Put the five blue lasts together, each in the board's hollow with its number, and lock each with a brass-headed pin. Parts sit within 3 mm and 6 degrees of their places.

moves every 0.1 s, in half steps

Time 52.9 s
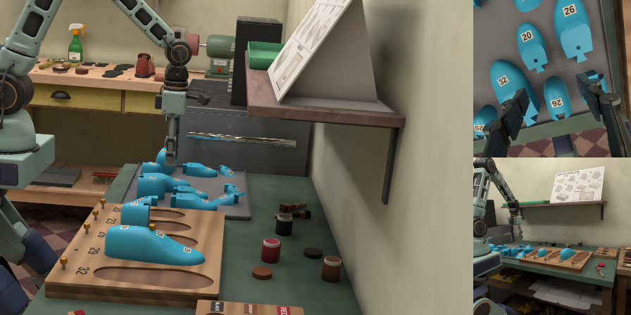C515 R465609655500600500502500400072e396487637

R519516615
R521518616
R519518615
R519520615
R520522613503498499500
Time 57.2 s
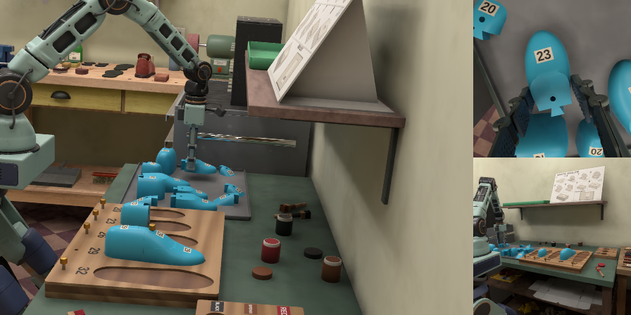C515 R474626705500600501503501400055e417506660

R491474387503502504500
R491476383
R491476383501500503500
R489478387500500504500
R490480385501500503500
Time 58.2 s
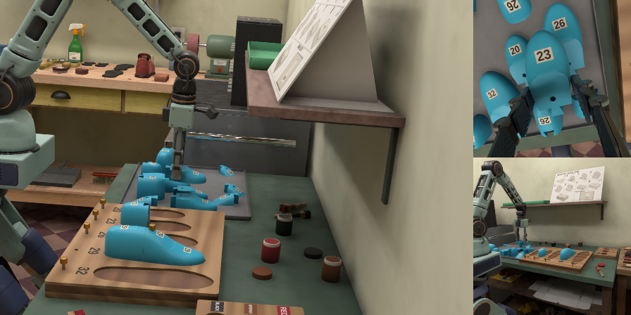C515 R469614641497600507502507400055e402490629

R490482385504502502500
R490484385503500499500
R490484385504500497500
R490486385
R490488385502502496500
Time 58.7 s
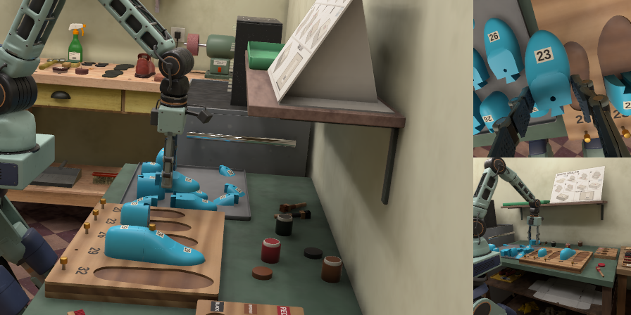C515 R466610609498599511501511401055e398490618

R490492389504502497500e495506454
R492496404e499510455
R493502421501500498500
R495510449
R498512471
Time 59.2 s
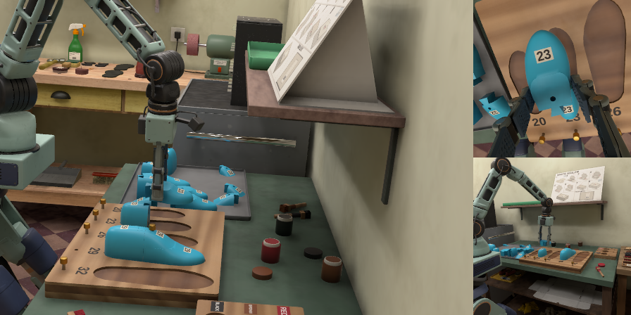C515 R464610585500599513501513401055e398492608

R499508488
R499502497
hold
hold
R501506503501500498500
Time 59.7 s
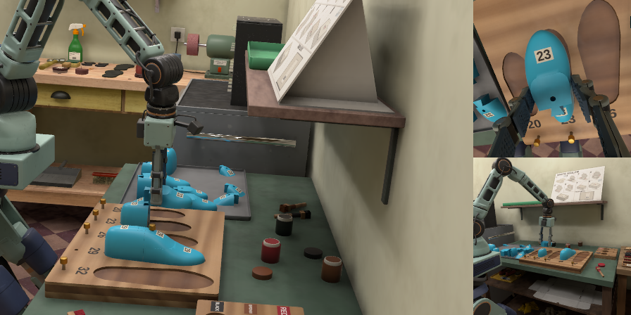C515 R464611584500599513501513401055e399492607

R499514502
R500514500
R500508500
R501504498
hold
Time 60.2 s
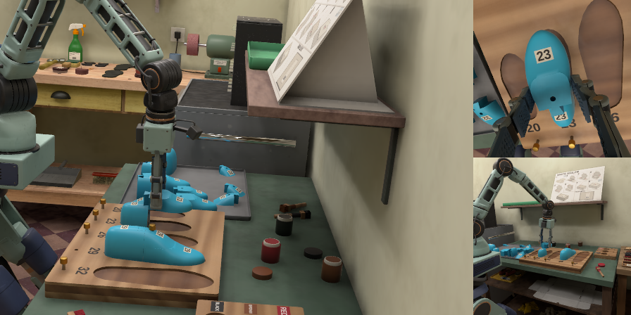C515 R464614584501599513501513401055e399493606

R501502498496502500500
R500502500491502500500
R498504504487500500500
R499504506485500499500
R500504504485500499500
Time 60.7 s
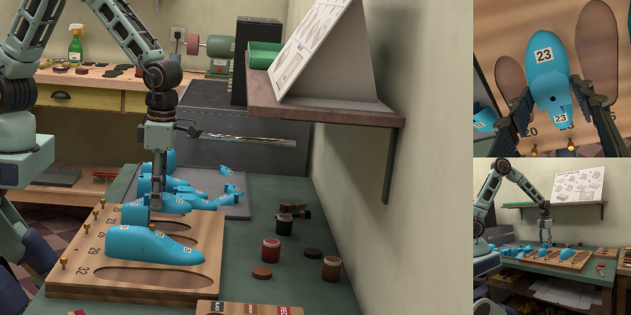C515 R464615585501600503500503400055e399492610

R500502504489500499500
R501502503
hold
hold
hold
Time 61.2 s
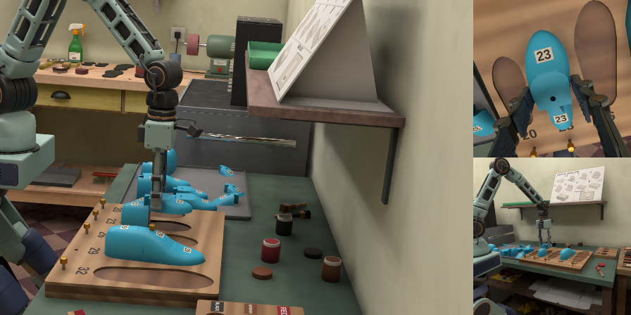C515 R464615585501600499500499400055e399491612

R500512500500498500500
R500524500
R500530500
R498530499
R498528499
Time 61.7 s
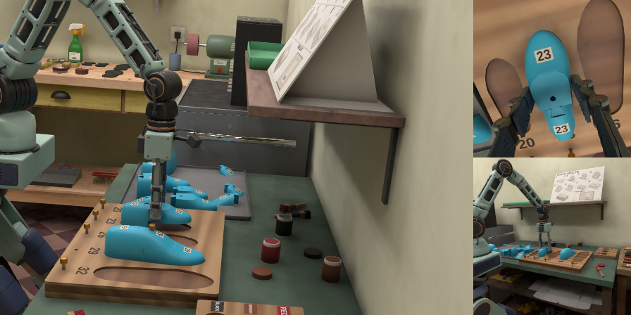C515 R464622585501600500501500400055e402493611

R498526499
R500520500
R500516500
R500512500
R500508500500502500510
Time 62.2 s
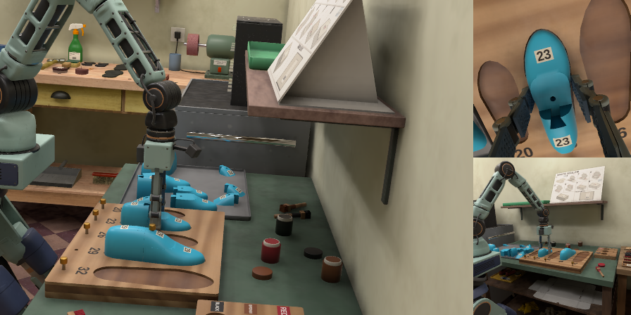C515 R464627585501600500501500400055e405495609

R500502500500502500507
hold
hold
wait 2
R499488502
R500474504
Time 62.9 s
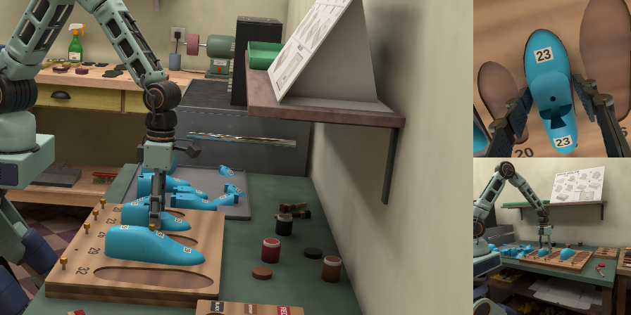C515 R464626585501600500500500400063e405495610

R507458514
R516448527499502497500
R526448552497506496500
R535458576499508497500
R545474592499510497500
